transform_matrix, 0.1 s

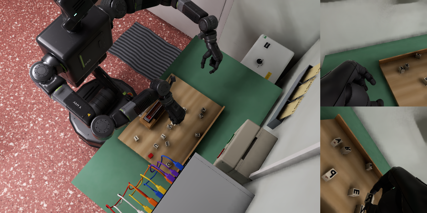R 544 29 889, 8 -27 -96, 99 12 5, 9, tips 15 30 124, 15 62 125, 6 45 63, -10 41 56, -22 42 51. L 520 335 939, 0 -54 -84, -100 -1 0, 20, tips 15 -22 125, 15 -71 125, 6 -44 74, -10 -40 66, -21 -39 59. Base. Camera 724 -405 2246, -19 31 -93, 80 60 3
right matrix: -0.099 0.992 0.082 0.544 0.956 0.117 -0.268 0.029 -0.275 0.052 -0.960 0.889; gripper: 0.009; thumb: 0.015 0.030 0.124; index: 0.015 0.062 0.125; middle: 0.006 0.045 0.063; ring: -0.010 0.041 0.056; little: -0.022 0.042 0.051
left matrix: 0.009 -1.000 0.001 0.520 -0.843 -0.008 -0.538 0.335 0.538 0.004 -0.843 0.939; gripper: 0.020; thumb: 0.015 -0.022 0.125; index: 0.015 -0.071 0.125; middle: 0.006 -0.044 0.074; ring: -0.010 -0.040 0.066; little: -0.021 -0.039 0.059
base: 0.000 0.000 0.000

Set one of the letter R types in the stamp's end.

right matrix: -0.086 0.993 0.075 0.522 0.992 0.093 -0.090 0.039 -0.096 0.067 -0.993 0.898; gripper: 0.000; thumb: 0.016 0.042 0.121; index: 0.017 0.051 0.122; ring: -0.010 0.042 0.056
left gripper: 0.019; thumb: 0.015 -0.022 0.124; index: 0.014 -0.070 0.125
